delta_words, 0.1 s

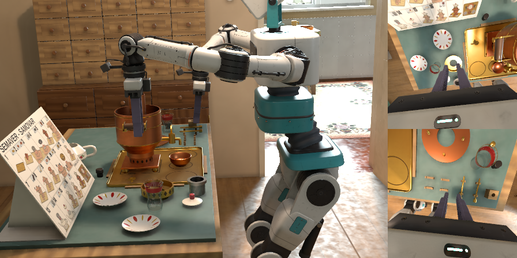R -15 585 2155, -12 99 0, 1 0 100, 26. L -185 450 1549, 0 100 0, 1 0 100, 26. Base. Camera 675, -1 28 96, 100 4 0

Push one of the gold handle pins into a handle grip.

R right 20 down 21 away 28 tipleft 1 L right 0 tipaway 0 B500500500
